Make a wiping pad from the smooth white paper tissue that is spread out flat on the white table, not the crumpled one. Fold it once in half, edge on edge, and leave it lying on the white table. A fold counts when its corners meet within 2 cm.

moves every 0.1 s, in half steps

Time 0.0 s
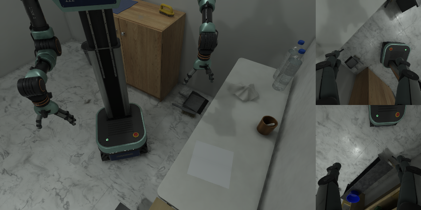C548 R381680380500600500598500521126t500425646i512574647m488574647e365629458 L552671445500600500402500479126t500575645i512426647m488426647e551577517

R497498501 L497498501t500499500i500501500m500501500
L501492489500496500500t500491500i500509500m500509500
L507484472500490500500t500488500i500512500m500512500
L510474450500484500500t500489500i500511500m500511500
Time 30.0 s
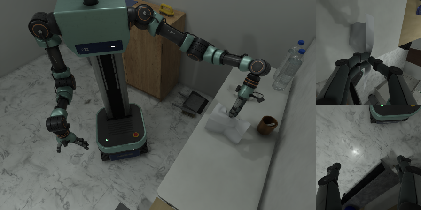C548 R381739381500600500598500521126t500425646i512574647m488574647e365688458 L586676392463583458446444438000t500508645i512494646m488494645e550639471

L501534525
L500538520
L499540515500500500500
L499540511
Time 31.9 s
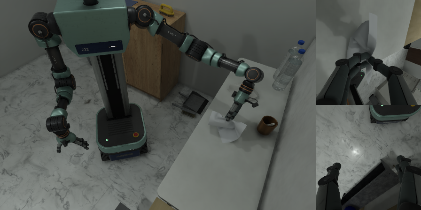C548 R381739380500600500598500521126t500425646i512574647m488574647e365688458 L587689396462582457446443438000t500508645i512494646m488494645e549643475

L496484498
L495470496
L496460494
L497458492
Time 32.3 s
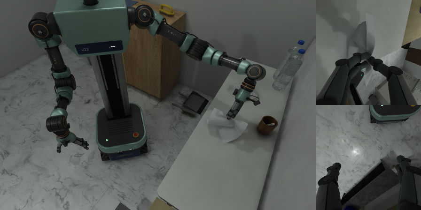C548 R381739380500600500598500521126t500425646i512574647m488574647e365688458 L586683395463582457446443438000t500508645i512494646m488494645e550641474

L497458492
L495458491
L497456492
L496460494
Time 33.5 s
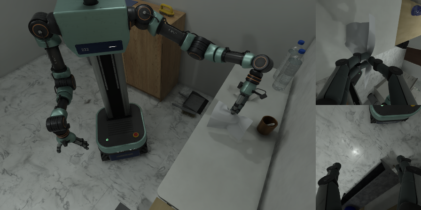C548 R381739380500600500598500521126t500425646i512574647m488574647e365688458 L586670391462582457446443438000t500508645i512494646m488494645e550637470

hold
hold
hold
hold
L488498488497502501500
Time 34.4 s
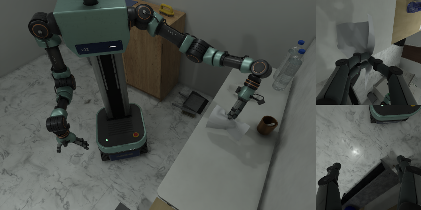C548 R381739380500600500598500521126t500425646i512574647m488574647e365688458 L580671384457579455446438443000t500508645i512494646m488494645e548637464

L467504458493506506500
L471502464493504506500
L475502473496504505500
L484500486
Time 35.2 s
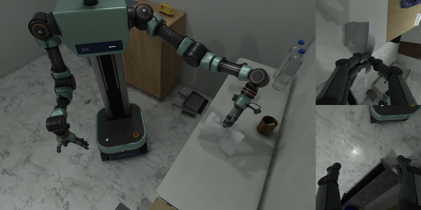C548 R381739381500600500598500521126t500425646i512574647m488574647e365688458 L574672375452575454446433448000t500508645i512494646m488494645e544637456

hold
hold
L498498504
L505508513
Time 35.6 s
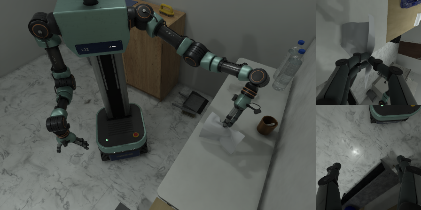C548 R381739380500600500598500521126t500425646i512574647m488574647e365688458 L574672375452575454446433448000t500508645i512494646m488494645e544637456

L513518524
L519518535
L522512542
L525508545
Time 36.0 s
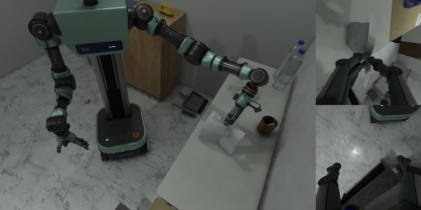C548 R381739380500600500598500521126t500425646i512574647m488574647e365688458 L578676381452575454446433448000t500508645i512494646m488494645e546638461

L524510542
L522514542504498497500
L521516541508496493500
L520518538513496486500
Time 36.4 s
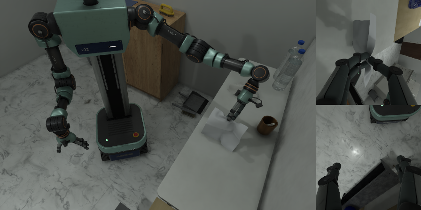C548 R381739380500600500598500521126t500425646i512574647m488574647e365688458 L583679389454576455446435447000t500508645i512494646m488494645e548638466

L519520535514494484500
L516524532512494488500
L512524526509496491500
L506514516
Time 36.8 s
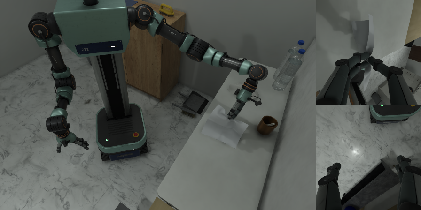C548 R381739381500600500598500521126t500425646i512574647m488574647e365688458 L588685396462584460443445439000t500508645i512494646m488494645e549640471

hold
hold
hold
hold
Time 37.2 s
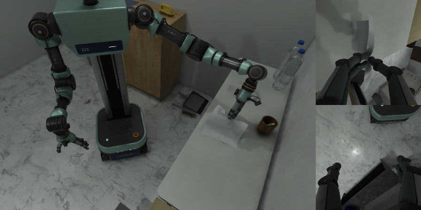C548 R381739380500600500598500521126t500425646i512574647m488574647e365688458 L589686397464585461442447438000t500508645i512494646m488494645e549640472

L504506515504498495500
L510514527511496492500
L512520530518494486500
L510520527522492482500
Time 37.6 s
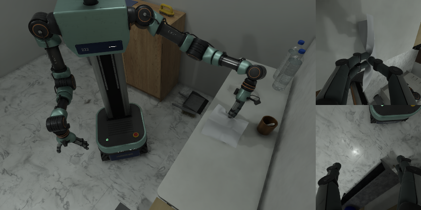C548 R381739381500600500598500521126t500425646i512574647m488574647e365688458 L591689402470590467441456433000t500508645i512494646m488494645e550641474

L507520523525492481500
L507520523527492480500
L506522520525492479500
L504526520525490479500
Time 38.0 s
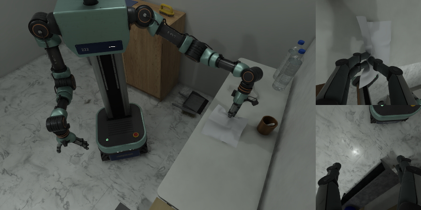C548 R381739380500600500598500521126t500425646i512574647m488574647e365688458 L594695406486598483440478423000t500508645i512494646m488494645e548645475

L504530520525490481500
L505534518522492482500
L505538518515496487500
L504538515510498494500
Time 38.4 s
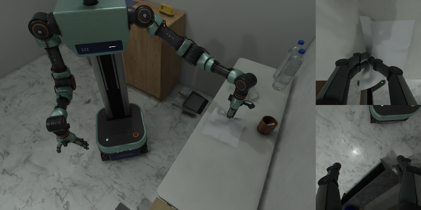C548 R381739380500600500598500521126t500425646i512574647m488574647e365688458 L595703411499600498443498418000t500508645i512494646m488494645e545649473

L503532512
L501528507
L499524506
L498518504
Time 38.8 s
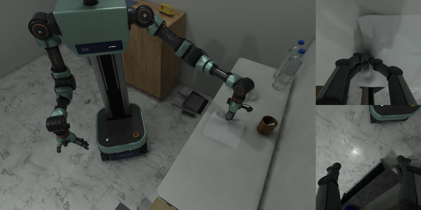C548 R381739380500600500598500521126t500425646i512574647m488574647e365688458 L596710412500600500443500418000t500508645i512494646m488494645e544651472

L498508504
L497502501
L497498501
hold
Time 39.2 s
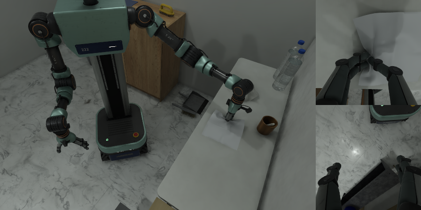C548 R381739380500600500598500521126t500425646i512574647m488574647e365688458 L596711412500600500444500417000t500508645i512494646m488494645e543651472

hold
Lt500506501i500493501m500494501
Lt500514501i500485501m500485501
Lt500514501i500485501m500485501
hold
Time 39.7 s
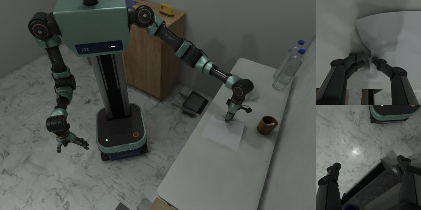C548 R381739380500600500598500521126t500425646i512574647m488574647e365688458 L596711412500600500443500417020t500519646i512482647m488483646e543651472

Lt500504500
hold
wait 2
L497494501
L497484501
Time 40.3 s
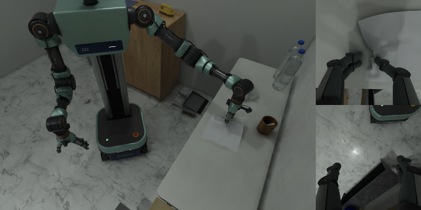C548 R381739380500600500598500521126t500425646i512574647m488574647e365688458 L596711412500600500443500417028t500523646i512478647m488478647e543651472

L498472504
L498464504
L498464504
L499476502
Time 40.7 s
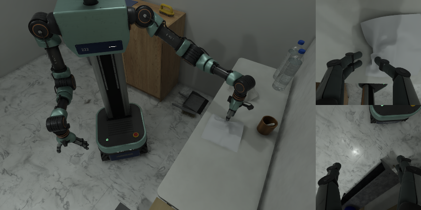C548 R381739380500600500598500521126t500425646i512574647m488574647e365688458 L596705413500600500444500417028t500523646i512478647m488478647e545649473

hold
L497496501
hold
L497494501t500504500i500497500m500497500
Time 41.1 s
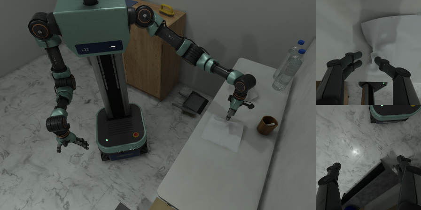C548 R381739380500600500598500521126t500425646i512574647m488574647e365688458 L596704412500600500443500418029t500523646i512478647m488478647e545649473

L494488495500498500500t500512500i500488500m500488500
L489480486t500520500i500480500m500480500
L484480477498498499500t500524500i500475500m500475500
L484484473498498499500t500526500i500473500m500473500
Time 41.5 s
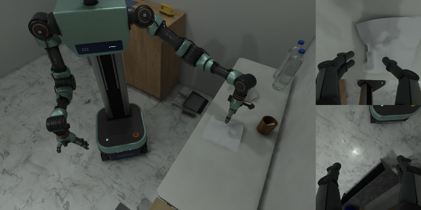C548 R381739380500600500598500521126t500425646i512574647m488574647e365688458 L594701409500600500445500417074t500546646i512455648m488455647e545649471

L482488472500498500500t500527499i500476499m500473499
L482492472t500524499i500475499m500480500
L482496472500498500500m500488500
L482498472t500507500m500491499
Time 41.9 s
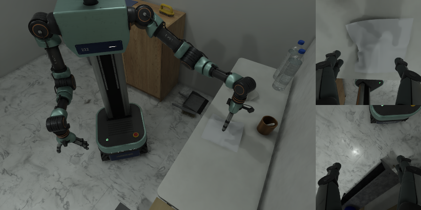C548 R381739380500600500598500521126t500425646i512574647m488574647e365688458 L591700402500600500446500416126t500573645i512427647m488430647e542649465

L481498474501498498500t500503500
L482500476
L489498486m500499500
hold
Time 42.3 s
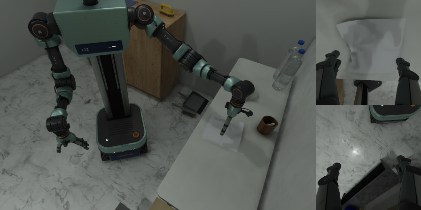C548 R381739380500600500598500521126t500425646i512574647m488574647e365688458 L588701398500600500446501416126t500575645i512426647m488426646e540649460

hold
hold
hold
L495514497501494498500
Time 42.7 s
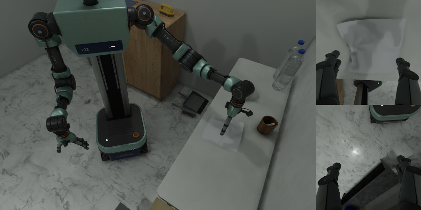C548 R381739381500600500598500521126t500425646i512574647m488574647e365688458 L589701398501600500447501415126t500575645i512426647m488426647e540649460

L491530496503490499500
L491536496505488498500
L494530495504490497500
L496524498501494498500
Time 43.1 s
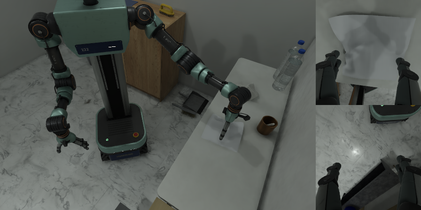C548 R381739380500600500598500521126t500425646i512574647m488574647e365688458 L587708397502600503454504411126t500575645i512426647m488426647e537650457

L497520501
L496516503
L497512501
L497510501
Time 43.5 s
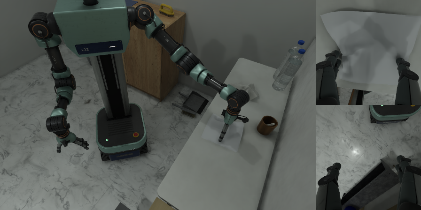C548 R381739380500600500598500521126t500425646i512574647m488574647e365688458 L587712397502600503454504411126t500575645i512426647m488426647e536651457

L497508501
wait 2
Lt500499500
hold
L498500504
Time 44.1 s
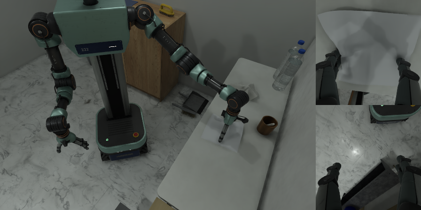C548 R381739380500600500598500521126t500425646i512574647m488574647e365688458 L587713396502600502454503411126t500576645i512426647m488426647e536651457

Lt500495500i500505500m500504500
Lt500487501i500512500m500512500
Lt500486501i500511500m500512500
Lt500491502i500502501m500502501
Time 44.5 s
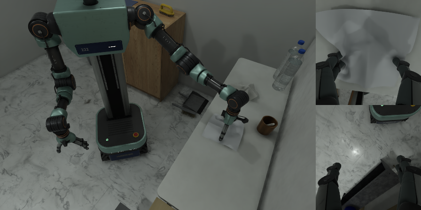C548 R381739380500600500598500521126t500425646i512574647m488574647e365688458 L587713396501600502454503411111t500566645i512437647m488438647e536651457

L498500504t500484503i500510502m500510502
Lt500473503i500520503m500519503
Lt500470502i500522502m500522502
Lt500475499i500517500m500517500
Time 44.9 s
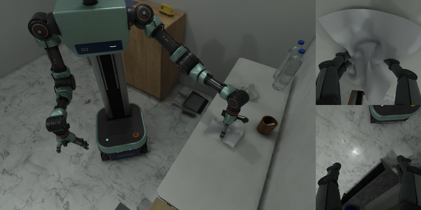C548 R381739381500600500598500521126t500425646i512574647m488574647e365688458 L587712396501600502454502411077t500546648i512453650m488453650e536651457

R500498500 Lt500486497i500509498m500510498
Lt500496498i500503498m500503498
Lt500497497i500505497m500505497
Lt500491498i500512497m500512497
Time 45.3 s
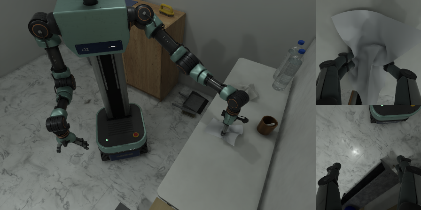C548 R381739380500600500598500521126t500425646i512574647m488574647e365688458 L587713397502600502454503411052t500533645i512464647m488464647e536651457

Lt500494499i500509498m500509498
hold
Lt500499500i500502500m500502500
Lt500500501
Lm500501501
Li500500501m500500501
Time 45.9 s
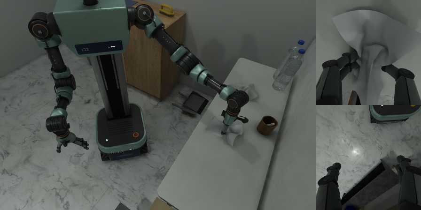C548 R381739380500600500598500521126t500425646i512574647m488574647e365688458 L587713397502600503454503411039t500528645i512472646m488472646e536651457

hold
hold
L496496503t500508503i500493502m500493502
L496492503t500528505i500475504m500475504
L496490503t500543501i500459500m500459500
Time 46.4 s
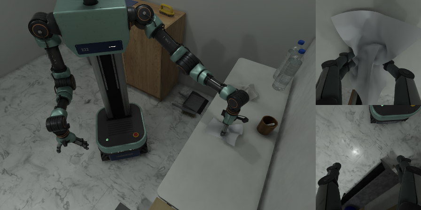C548 R381739380500600500598500521126t500425646i512574647m488574647e365688458 L587712397502600503454503411072t500544650i512456650m488456650e536651457

L494490504t500536498i500467498
L494490504t500525494i500478496m500478496
Lt500513496
L496492503t500505498m500495499
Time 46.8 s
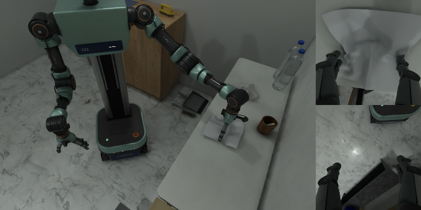C548 R381739380500600500598500521126t500425646i512574647m488574647e365688458 L587711397502600503454504411126t500577645i512427647m488427647e536652458

L496494503497500501500
L496494503t500498501
hold
L497494501
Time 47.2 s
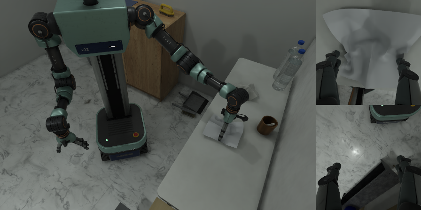C548 R381739380500600500598500521126t500425646i512574647m488574647e365688458 L586711397501600502454502411126t500576645i512426647m488426647e537652459

L497492501t500499500
L497490501
L496488503
L498482504
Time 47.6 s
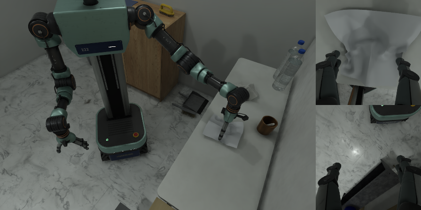C548 R381739380500600500598500521126t500425646i512574647m488574647e365688458 L586709397501600502454502411126t500575645i512426647m488426647e537652459

L499476502497500501500
L500470500
L499464502
L500458500
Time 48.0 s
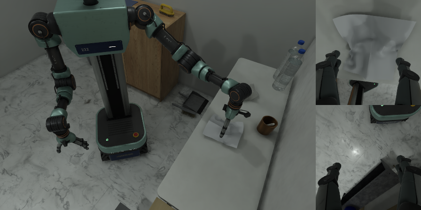C548 R381739380500600500598500521126t500425646i512574647m488574647e365688458 L587703397501600501454501411126t500575645i512426647m488426647e538651460

L500458500
L502458501
L502464501
L502470501
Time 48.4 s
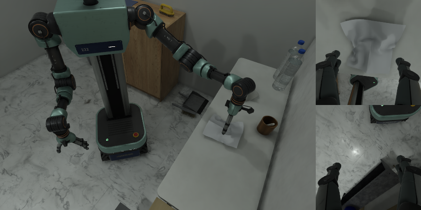C548 R381739380500600500598500521126t500425646i512574647m488574647e365688458 L587695397501600501454501411126t500575645i512426647m488426647e540648460

L499478502497500501500
L497488501
hold
hold
hold
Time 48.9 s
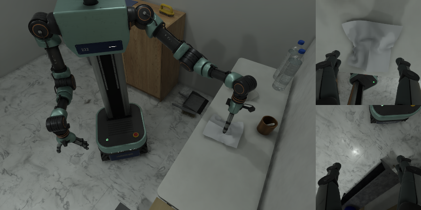C548 R381739380500600500598500521126t500425646i512574647m488574647e365688458 L587693397500600500454500411126t500575645i512426647m488426647e540648460

hold
Lt500501498i500501499m500501499
Li500511503m500510503
Lt500500499i500512503m500511503
Lt500497501i500512503m500512503
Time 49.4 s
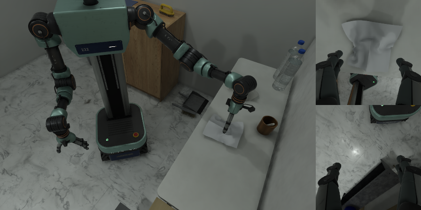C548 R381739380500600500598500521126t500425646i512574647m488574647e365688458 L587693397500600500454500411125t500576644i512434649m488433649e540648460

Lt500496501i500509501m500508501
Li500507500m500507500
Lt500496501i500506500m500506500
Lt500495501i500506500m500506500
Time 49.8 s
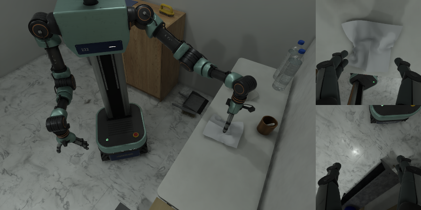C548 R381739380500600500598500521126t500425646i512574647m488574647e365688458 L587693397500600500454500411110t500571645i512445650m488443650e540648460

Lt500494500i500506499m500507499
Lt500493500i500506499m500506499
Lt500492500i500505499m500506499
Lt500494500i500506499m500506499
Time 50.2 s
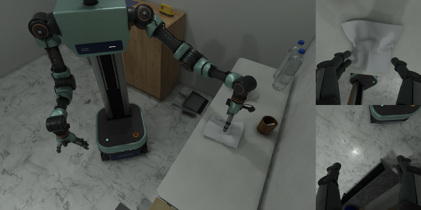C548 R381739380500600500598500521126t500425646i512574647m488574647e365688458 L587693397500600500454500411094t500562646i512452649m488451649e540648460

Lt500491500i500507498m500506498
Lt500490500i500519499m500519499
Li500517499m500517499
Li500515500m500515500
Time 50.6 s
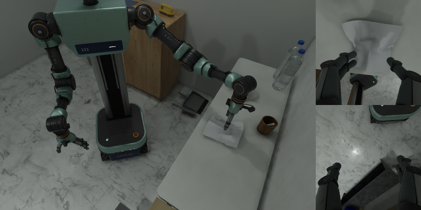C548 R381739380500600500598500521126t500425646i512574647m488574647e365688458 L587693397500600500454500411067t500552646i512468647m488467647e540648460

Li500511499m500512499
hold
hold
hold
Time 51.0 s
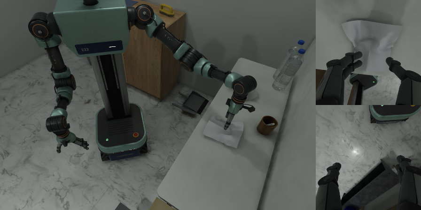C548 R381739380500600500598500521126t500425646i512574647m488574647e365688458 L587693397500600500454500411055t500551646i512478647m488479647e540648460

hold
hold
L498514504503500499500
L497534505505500498500
L496546505506500496500
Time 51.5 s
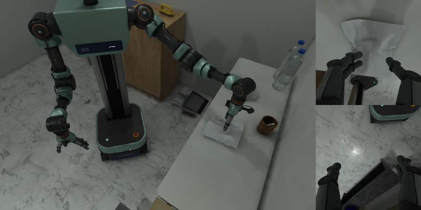C548 R381739380500600500598500521126t500425646i512574647m488574647e365688458 L587697397501600502454502411055t500551646i512479647m488479646e539648459

L496550505506500496500
L496546503
L497538501
L499530502
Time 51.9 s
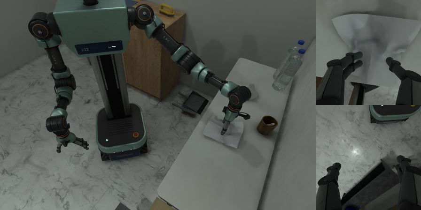C548 R381739380500600500598500521126t500425646i512574647m488574647e365688458 L587707397502600505454505411055t500551646i512479647m488479646e537651458

L496524503
L497514501
L497510501
L499508502
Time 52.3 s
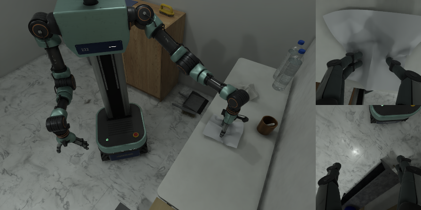C548 R381739380500600500598500521126t500425646i512574647m488574647e365688458 L587712397502600504454505411055t500551646i512479647m488479646e536651457

L499508502
hold
hold
hold
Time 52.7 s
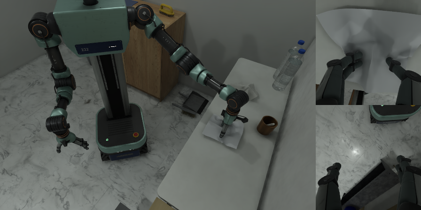C548 R381739380500600500598500521126t500425646i512574647m488574647e365688458 L587713397502600504454504411055t500550645i512479647m488479646e536651457

hold
hold
hold
Li500497500m500497500
Li500485501m500485501
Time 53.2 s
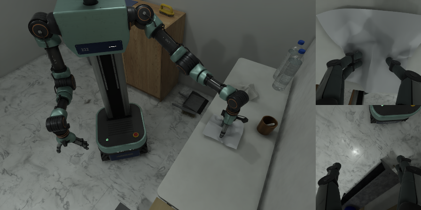C548 R381739380500600500598500521126t500425646i512574647m488574647e365688458 L587713397502600504454504411056t500550645i512477647m488477647e536651457

Li500482502m500482502
Li500482501m500482501
Li500484500m500483500
Li500485498m500485498
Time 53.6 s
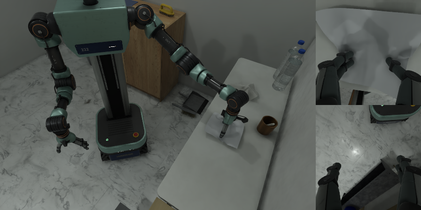C548 R381739380500600500598500521126t500425646i512574647m488574647e365688458 L587713397502600504454504411078t500550645i512455648m488455648e536651457

hold
Lm500495499
hold
hold
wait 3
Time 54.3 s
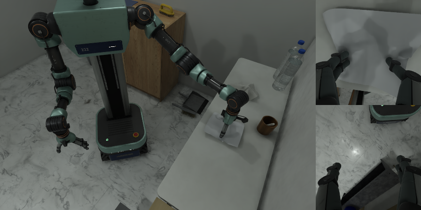C548 R381739380500600500598500521126t500425646i512574647m488574647e365688458 L587713397502600504454504411086t500550645i512447646m488448647e536651457

L498502504498500499500
L498502504497500501500
L498502504497500501500
hold
